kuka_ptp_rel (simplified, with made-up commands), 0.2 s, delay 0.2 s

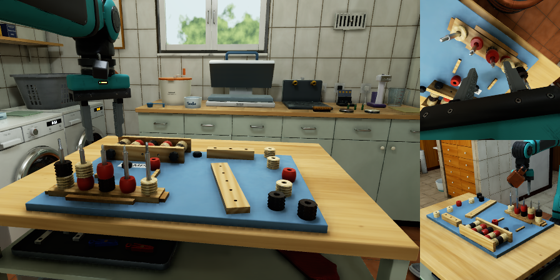R joints -5 -15 105 0 89 -37, 499 38 1044, 1 0 -100, -67 75 0, 50. Camera -37 -218 1180, 96 6 -26, 6 -100 0

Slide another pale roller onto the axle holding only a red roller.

PTP_REL {A1 5.94, A2 0.64, A3 0.39, A4 0.03, A5 -1.01, A6 -5.95}
